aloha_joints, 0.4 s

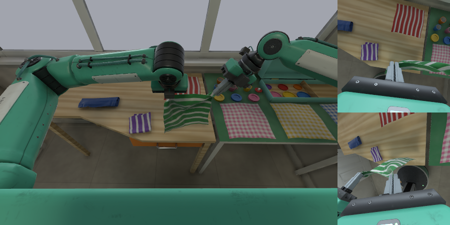R joints 90 60 -83 115 110 -71 54, 517 -193 1032, 0 50 -87, 0 -87 -50, 2. L joints 86 19 -78 119 66 -103 94, 506 -5 1029, 42 -1 -91, -1 -100 1, 2. Torso joints 615. Base. Head 0 52. Camera 130 -2 1399, 61 0 -79, 0 -100 0
[1.493, 0.327, -1.369, 2.069, 1.144, -1.803, 1.633, 0.02, 1.567, 1.047, -1.457, 2.014, 1.914, -1.244, 0.936, 0.02, 0.615, 0.000, 0.000, 0.000, -0.002, 0.907]

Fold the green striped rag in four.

[1.493, 0.327, -1.370, 2.069, 1.144, -1.803, 1.634, 0.00, 1.567, 1.047, -1.457, 2.014, 1.914, -1.244, 0.937, 0.00, 0.616, 0.000, 0.000, 0.000, -0.002, 0.907]
